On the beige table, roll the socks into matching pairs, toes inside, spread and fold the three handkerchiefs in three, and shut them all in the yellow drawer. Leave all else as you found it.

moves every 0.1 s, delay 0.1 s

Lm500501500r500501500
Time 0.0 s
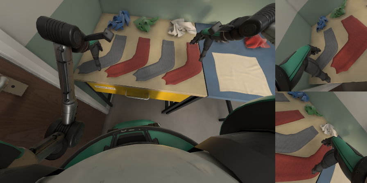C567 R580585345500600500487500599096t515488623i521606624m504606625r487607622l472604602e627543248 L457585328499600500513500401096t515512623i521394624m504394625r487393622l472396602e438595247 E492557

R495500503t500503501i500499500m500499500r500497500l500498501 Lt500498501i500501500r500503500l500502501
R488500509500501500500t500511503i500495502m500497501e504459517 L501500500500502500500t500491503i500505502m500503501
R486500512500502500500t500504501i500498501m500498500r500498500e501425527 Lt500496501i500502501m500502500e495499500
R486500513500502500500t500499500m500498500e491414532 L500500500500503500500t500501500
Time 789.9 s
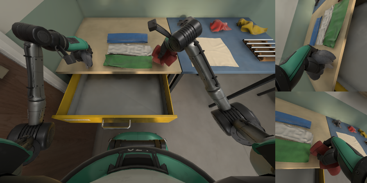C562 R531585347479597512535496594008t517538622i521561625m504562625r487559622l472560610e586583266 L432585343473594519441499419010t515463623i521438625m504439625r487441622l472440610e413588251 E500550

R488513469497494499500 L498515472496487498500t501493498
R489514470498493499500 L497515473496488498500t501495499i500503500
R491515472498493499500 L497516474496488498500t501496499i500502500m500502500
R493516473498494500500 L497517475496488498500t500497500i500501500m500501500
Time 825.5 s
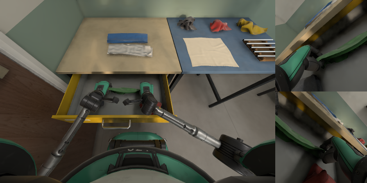C562 R510634321500596527500473596000t517548620i521561625m504559625r488555622l473557609e584594240 L454632323500596527500527404000t518452621i523439626m504446624r488447622l472445610e419593208 E500550

R500501498
L500500500
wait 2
R500493503502500500500t501511495i499486495m500494498 L500493503502500500500t499487494i498516495m500502499
R500487506504500500500t500506498i499489496m500496498 L500487506504500500500t499492497i498513496m500501500
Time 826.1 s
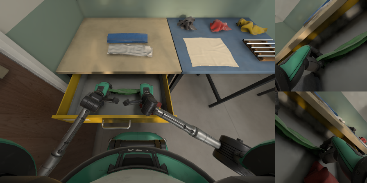C562 R510635320500597525500475597000t517548620i521561625m504559625r488555622l473557609e584595239 L455633322500597525500525403000t518452621i523439626m504446624r488447622l472445610e418593208 E500550

R500484508505500500500t500502500i499491497m500497499 L500484508505500500500t498496498i498511496m500499500
R500485508505500500500t500500501i500492498 L500485508505500500500t498497499i498510497l500501500e498500504
R500486508505500500500t499498501i500494498m500498499 L500485508505500500500t498499500i499509497m500499500r500501500
R500487508505500500500t500498501i500495499m500499500l500499500 L500487508505500500500t498500501i499508498m500499501
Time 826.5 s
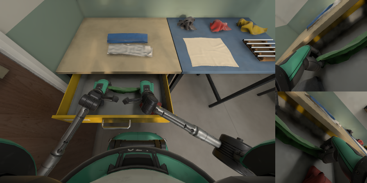C562 R510629323500595530500470595000t516546621i521560625m504559625r488555622l473557609e584594240 L454627325500595530500530405000t518453621i521440626m504445624r488447622l472445610e418593209 E500550

R500488507507500500500t500498501r500499500 L500488508507500500500t498500500i500507498
R500488507510500500500i500497500 L500489507510500500500t499500500i500505499
R500490507512500500500 L500490507511500500500l500501500
R500491507512500500500r500499500l500499500 L500491507512500500500t500499500
